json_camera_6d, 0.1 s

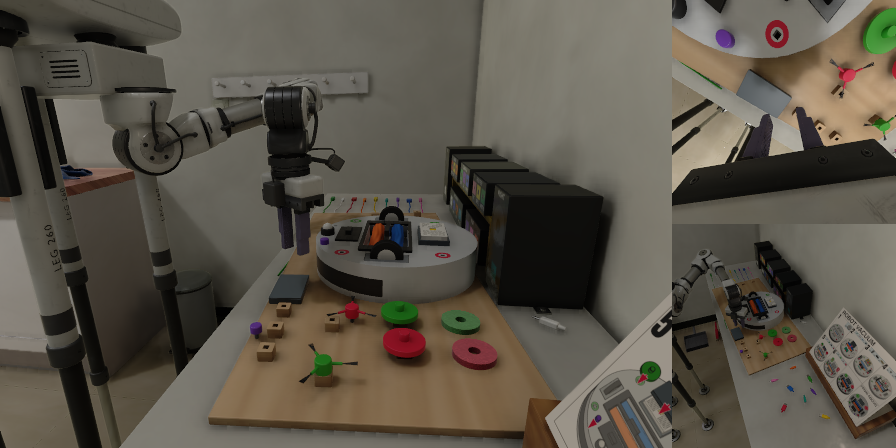R -70 35 650, 3 96 29, 68 20 -71, 34. Base. Camera 339, -2 -96 -29
{"arm": {"position": [-0.070, 0.035, 0.650], "rotation": [0.737, -0.219, 0.639, 0.675, 0.199, -0.710], "gripper": 0.034}, "base": [0.000, 0.000, 0.000]}

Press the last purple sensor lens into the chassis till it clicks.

{"arm": {"position": [-0.092, 0.050, 0.604], "rotation": [0.926, -0.132, 0.354, 0.377, 0.259, -0.890], "gripper": 0.034}, "base": [0.000, 0.000, 0.000]}
